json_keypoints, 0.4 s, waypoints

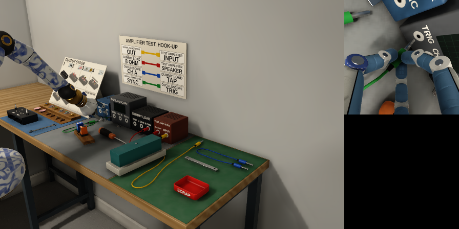R 644 255 54, 70 18 -69, 55 -76 35, 9, tips 0 -15 146, 7 4 144, -13 7 147. Base. Camera 110 -1204 631, 51 79 -35, 84 -55 -1
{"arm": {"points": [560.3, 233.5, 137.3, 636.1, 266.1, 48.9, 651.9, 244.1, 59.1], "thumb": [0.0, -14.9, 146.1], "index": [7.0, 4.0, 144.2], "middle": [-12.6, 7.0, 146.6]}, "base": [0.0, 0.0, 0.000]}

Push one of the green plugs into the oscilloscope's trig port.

{"arm": {"points": [570.6, 234.1, 138.1, 648.9, 263.6, 51.5, 659.9, 248.4, 58.6], "thumb": [0.0, -11.4, 144.5], "index": [7.2, 4.1, 144.6], "middle": [-7.7, 1.4, 144.2]}, "base": [-0.1, -0.7, 0.000]}
